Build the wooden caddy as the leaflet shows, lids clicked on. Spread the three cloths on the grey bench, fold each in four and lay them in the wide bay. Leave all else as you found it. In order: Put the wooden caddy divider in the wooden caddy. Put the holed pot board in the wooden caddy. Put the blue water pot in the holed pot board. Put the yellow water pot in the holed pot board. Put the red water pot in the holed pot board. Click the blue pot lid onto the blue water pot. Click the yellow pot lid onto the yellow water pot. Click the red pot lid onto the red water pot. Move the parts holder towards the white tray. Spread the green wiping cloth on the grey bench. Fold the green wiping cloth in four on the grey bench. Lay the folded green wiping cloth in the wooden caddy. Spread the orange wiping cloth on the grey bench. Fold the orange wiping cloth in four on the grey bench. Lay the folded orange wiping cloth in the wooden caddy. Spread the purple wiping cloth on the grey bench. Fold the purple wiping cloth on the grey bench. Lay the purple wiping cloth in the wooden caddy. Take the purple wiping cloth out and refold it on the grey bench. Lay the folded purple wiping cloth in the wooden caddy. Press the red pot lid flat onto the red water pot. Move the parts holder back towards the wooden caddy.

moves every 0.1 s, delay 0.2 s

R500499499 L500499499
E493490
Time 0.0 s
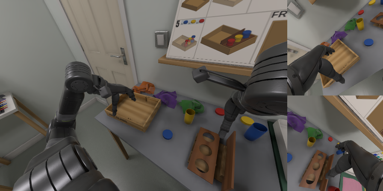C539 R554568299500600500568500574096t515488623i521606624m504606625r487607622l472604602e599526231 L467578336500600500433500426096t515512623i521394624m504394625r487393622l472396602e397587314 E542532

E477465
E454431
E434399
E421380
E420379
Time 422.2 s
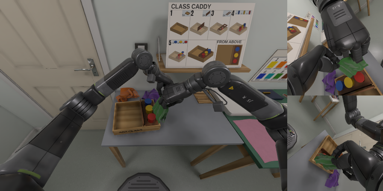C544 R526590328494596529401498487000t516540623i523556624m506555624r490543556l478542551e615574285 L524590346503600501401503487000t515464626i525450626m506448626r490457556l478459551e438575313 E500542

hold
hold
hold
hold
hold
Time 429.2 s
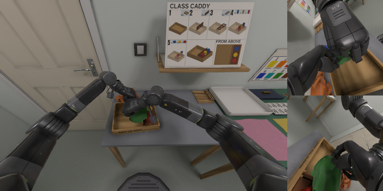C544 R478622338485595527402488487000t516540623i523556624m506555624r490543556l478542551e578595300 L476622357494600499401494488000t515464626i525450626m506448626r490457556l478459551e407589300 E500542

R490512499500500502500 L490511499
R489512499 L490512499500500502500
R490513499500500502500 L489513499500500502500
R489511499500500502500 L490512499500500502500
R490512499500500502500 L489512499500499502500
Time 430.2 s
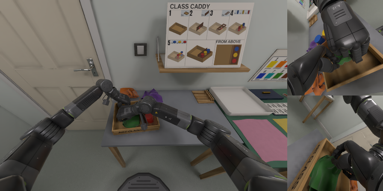C544 R467636338479594527402482488000t516540623i523556624m506555624r490543556l478542551e570602298 L465636357487599498402487487000t515464626i525450626m506448626r490457556l478459551e403593295 E500542

R493510498500500501500 L493510498500500502500e496499498
R493509498 L493509498500500502500
R494507498500500502500 L494506498
R496506499 L496506498500500501500
R498503499 L498503499500500501500
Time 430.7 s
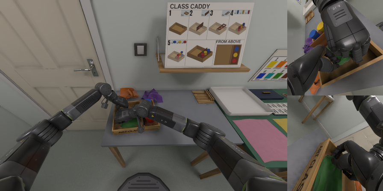C544 R463642338478594526403480488000t516541623i523556624m506555624r490543556l478542551e566605296 L460642356484599498402484487000t515464626i525450626m506448626r490457556l478459551e402593294 E500542

hold
hold
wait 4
R501500499t500503499i500497500r499500501 L501500499t501486495i498505498m500504497r500500501l500500501
Rt500498500i500501500m500502500r500500503l500499501 Lt501494498i499498500m500498499r500501502l501501503
R501500499t499492501i501505500m500507501r500498508l501498504 Lt500503499i500493500m500491500r500501505l501502507
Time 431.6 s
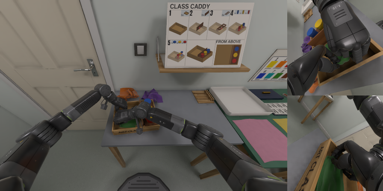C544 R461644338476594526403479488000t516541623i523556624m506555624r490543556l478542551e565606296 L459644356483598498402483488000t515464626i525450626m506448626r490457556l478459551e401594293 E500542

Rt499491501i501507500m500508501r500498505l501498505 L501499499t500507499i500488500m500490500r500502505l500501505
Rr500499503 Lt500508500i499488499m500492500l500501503
Rt500496501r500500502 Lt500504500i499493500r500500502l500500502
Rm500502501l500500502 Lr500500502
R500499499r500500502 Lr500500502l501500502
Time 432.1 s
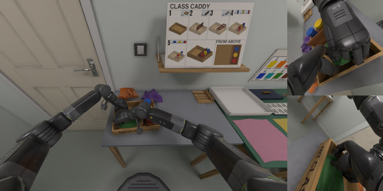C544 R461644338477594526403479488016t515532624i524563625m506562625r490541562l479540556e565606296 L459644356483598498402483488015t515469624i524439625m507438625r490459562l478460557e401594293 E500542

Rr500500502l500500502 Li500501500r500500502
Rm500502501 Lr500500502
hold
Rl501499501 Lr500501501
R500498499 L500498499
R498494499 L498494499
R496488499m500503500 L496488499
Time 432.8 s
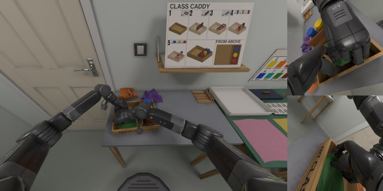C544 R461644338476594526403479488018t515530625i524563625m506563625r490541566l479539559e565606296 L459644356483598498402483488018t515470624i524437626m507436625r490459566l479461560e401594293 E500542

R495482499 L496483499
R496479499 L496480498
R500478499500501499500m500501501 L498478499500499500500
R504477499m500499500 L499477500
R510477499499502499500m500498500e509489507 L500478500500497499500
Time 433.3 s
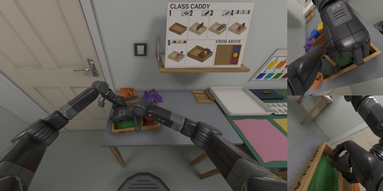C544 R459637337476594526403479488020t515530625i524563625m506565625r490541566l479539560e564604297 L457637356483598498402483487018t515470624i524437626m507436625r490460566l479461560e399592293 E500542

R515478499498502499500 L500479501500495498500
R518478499498503499500 L499480501500494498500
R519477499498503499500 L500480501501495498500
R518477499498503499500 L500480501501495498500
R517478500497503499500 L500480501501494498500
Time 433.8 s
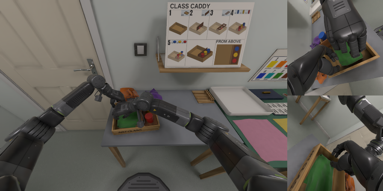C544 R465626337479595525402480492019t515530625i524563625m506563626r490541566l479539560e568599300 L456627357486599497403485480018t515470624i524437626m507436625r490460566l479461560e397588294 E500542

R517479500 L500481501500494498500
R516480499498502499500 L500482502500495498500
R516481499498502499500 L500483501500496498500
R514483500498503499500 L500484501501496498500
R512485499 L500486500501496499500
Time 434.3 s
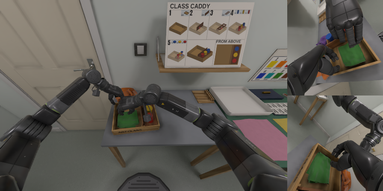C544 R474615337482596522402482498019t515530625i524563625m506563626r490541566l479539560e575595301 L456618358490599497405489471018t515470624i524437626m507436625r490460566l479461560e395586294 E500542

R510488499499501499500 L500488500501497499500
R506492499
hold
hold
hold
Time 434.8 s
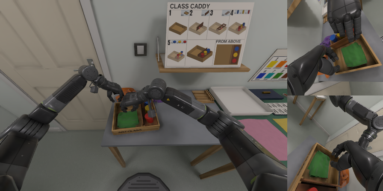C544 R478610337483596521401483500019t515530625i524563625m506563626r490541566l479539560e578591302 L456613358492600497406492466018t515470624i524437626m507436625r490460566l479461560e394584294 E500542

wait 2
R501499497499500501500
R501498495498499503500
R501497493497498505500
R501496490496497508500e508504494
R501494488495497510500e510506493
R502492486494496512500e511509490
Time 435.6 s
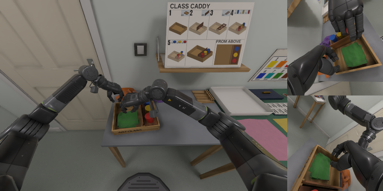C544 R478610335480596518402480499019t515530625i524563625m506563626r490541566l479539560e579593301 L456613358492600497406491467018t515470624i524437626m507436625r490460566l479461560e394584294 E500542

R503490485492496514500e511511488
R504486485492497516500e513512486
R506484486492498518500e514513483
R509481487491498521500e516514481
R512477489491500522500e517513479
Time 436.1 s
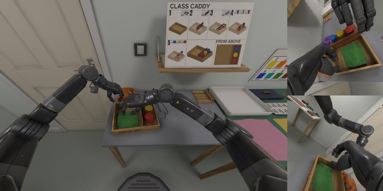C544 R478605328458591505409458497019t515530625i524563625m506563626r490541566l479539560e585597296 L456613358492600497406492467018t515470624i524437626m507436625r490460566l479461560e394584294 E500542

R516475492490502523500e518514477
R519472496491505524500e518513474
R524472500490507524500e520512472
R529472504490510524500e520510471
R534473509489512523500e521509469
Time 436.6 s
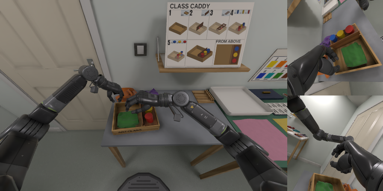C544 R484591324423564495436424510019t515530625i524563625m506563626r490541566l479539560e594604284 L456613358492600497406492467018t515470624i524437626m507436625r490460566l479461560e394584294 E500542

R538476513489514522500e520506468
R542480517488516520500e520504467
R544485518487518517500e520502467
R546491519485519515500e520500467 L500499499
R547497519484519512500e520497468
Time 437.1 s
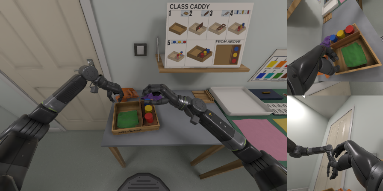C544 R503578331405530507474411537019t515530625i524563625m506563626r490541566l479539560e605607269 L456613359492600497406491467018t515470624i524437626m507436625r490460566l479461560e394584294 E500542

R547503518483519509500e519494469
R544508515483518507500e518491470
R541513512482516504500e516489472
R537518508481514501500e515488474
R533521504481512500500
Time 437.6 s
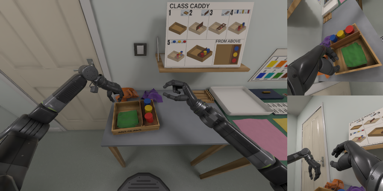C544 R526578341407519532507424565019t515530625i524563625m506563626r490541566l479539560e615604252 L456612359492600497406491467018t515470624i524437626m507436625r490460566l479461560e394584294 E500542

R528523500481510498500e514485478
R523524495481507497500e513483481
R519525491480505496500e513482483
R515524488481503495500e511483485
R511521486483501495500e510483488
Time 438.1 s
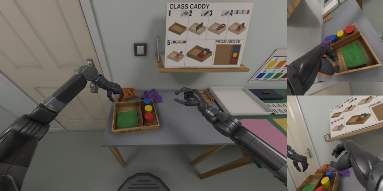C544 R542590341414534539519450585019t515530625i524563625m506563626r490541566l479539560e622597240 L456613359492600497406491467018t515470624i524437626m507436625r490460566l479461560e394584294 E500542

R507519484484499496500e509483490
R504518483485498496500e507485492
R502515483487497496500e506486494
R500512484489497496500e506487495
R499510485490497497500e505488497
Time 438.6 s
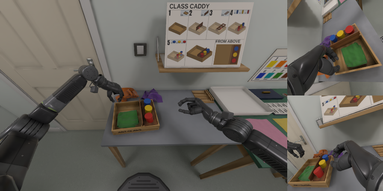C544 R547602333418550527516475596019t515530625i524563625m506563626r490541566l479539560e627589234 L456612359492600497406491467018t515470624i524437626m507436625r490460566l479461560e394584294 E500542

R499507486492497498500e504490497
R499507488493497498500e503492498
R499504492495498499500e502494500
R499502495497498499500e502496500
Re501498500
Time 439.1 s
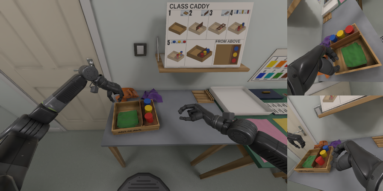C544 R547607326419557514510490599019t515530625i524563625m506563626r490541566l479539560e629584232 L456613359492600497406491467018t515470624i524437626m507436625r490460566l479461560e394584294 E500542

hold
hold
hold
hold
hold
R499499500
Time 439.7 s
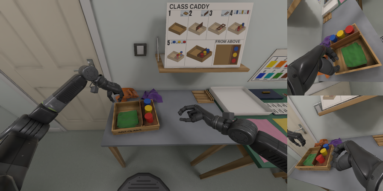C544 R547608325419557512509491599019t515530625i524563625m506563626r490541566l479539560e630582232 L456613359492600497406491467018t515470624i524437626m507436625r490460566l479461560e394584294 E500542

R498499500
hold
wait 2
B503500500
B513500500
B528500500
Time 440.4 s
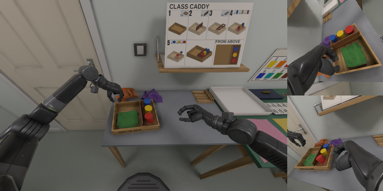C544 R546608326419557512509491599019t515530625i524563625m506563626r490541566l479539560e629583232 L456613359492600497406491467018t515470624i524437626m507436625r490460566l479461560e394584294 E500542

B540500500
B545500500
L500501504499500500500 B540500500
B529500500
hold
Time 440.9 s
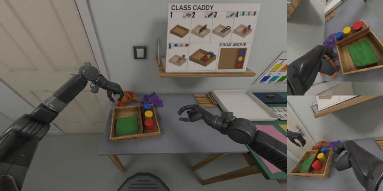C544 R546608326419557512509492599019t515530625i524563625m506563626r490541566l479539560e629584232 L456613359492600497406491466018t515470624i524437626m507436625r490460566l479461560e394584295 E500542

hold
hold
hold
hold
hold
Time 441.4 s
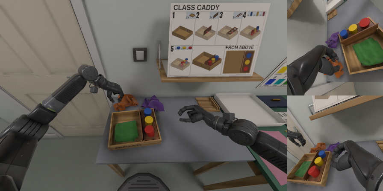C544 R546607325419557512509491599019t515530625i524563625m506563626r490541566l479539560e630583232 L456612358492600497406491467018t515470624i524437626m507436625r490460566l479461560e393584295 E500542

hold
L499499499
hold
hold
Li500499500
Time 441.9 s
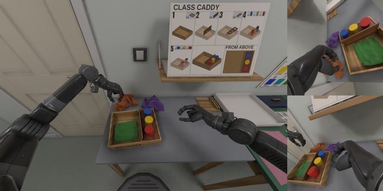C544 R546608325419557512509491599019t515530625i524563625m506563626r490541566l479539560e629583232 L456613359492600497406491467018t515470624i524437626m507436625r490460566l479461560e394584294 E500542

L501499501500496500500t500504500i500496500m500496500
L502499502501492499500
L503500503502488499500
L504501504502486499500
L505501505501484498500
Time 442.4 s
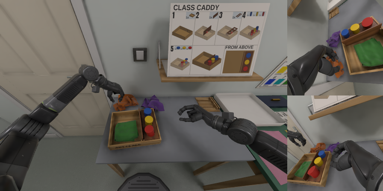C544 R546608325419557512509491599019t515530625i524563625m506563626r490541566l479539560e629583232 L456612359492600497408492461024t515473624i524434626m507433625r490460566l479461560e394584294 E500542

L506502506502484498500
L506502507502484499500
L507503507502484499500
L507503507502483499500
L507504507502483499500
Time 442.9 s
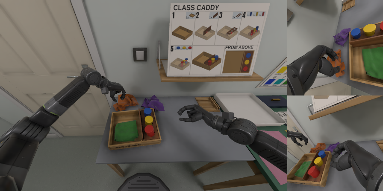C544 R546608326419557512509491599019t515530625i524563625m506563626r490541566l479539560e629583232 L459614362495600498422495438026t515474624i524433626m507432625r490460566l479461560e394586293 E500542

L508504508502484498500
L508505509502484498500
L508505509502484499500
L508505509502484499500
L508506509502484499500
